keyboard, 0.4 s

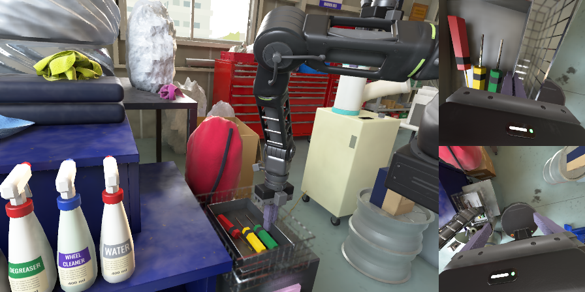R 437 7 799, 0 100 0, 92 0 38, 110. L 193 510 699, 1 100 0, 92 -1 40, 3. Camera 1120, 2 34 94, 100 -7 0

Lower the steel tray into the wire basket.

L> f34 z15
